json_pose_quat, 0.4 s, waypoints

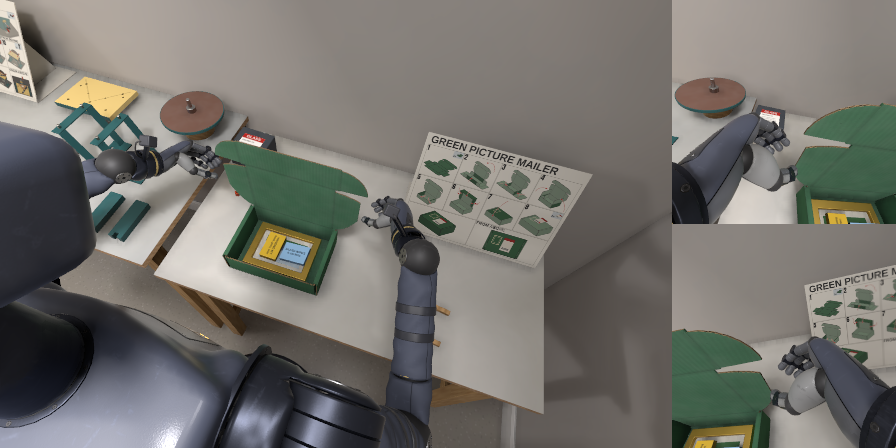R 542 -191 211, 23 71 -66, 95 -31 0, 32, tips 15 24 124, 21 70 125, 4 70 125, -13 71 122, -27 73 109. L 537 235 209, 24 -71 -66, -95 -32 1, 31, tips 15 -24 124, 21 -70 125, 4 -70 126, -12 -70 122, -27 -72 110. Base. Camera 81 -221 885, 51 13 -85, 32 -95 4
{"right": {"position": [0.542, -0.191, 0.211], "rotation": [0.240, -0.737, -0.537, -0.333], "gripper": 0.032, "thumb": [0.015, 0.024, 0.124], "index": [0.021, 0.070, 0.125], "middle": [0.004, 0.070, 0.125], "ring": [-0.013, 0.071, 0.122], "little": [-0.027, 0.073, 0.109]}, "left": {"position": [0.537, 0.235, 0.209], "rotation": [0.241, 0.742, -0.530, 0.332], "gripper": 0.031, "thumb": [0.015, -0.024, 0.124], "index": [0.021, -0.070, 0.125], "middle": [0.004, -0.070, 0.126], "ring": [-0.012, -0.070, 0.122], "little": [-0.027, -0.072, 0.110]}, "base": [0.000, 0.000, 0.000]}

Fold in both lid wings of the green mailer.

{"right": {"position": [0.544, -0.134, 0.211], "rotation": [0.239, -0.744, -0.517, -0.349], "gripper": 0.031, "thumb": [0.015, 0.023, 0.125]}, "left": {"position": [0.541, 0.180, 0.210], "rotation": [0.240, 0.750, -0.510, 0.345], "thumb": [0.015, -0.024, 0.125]}}
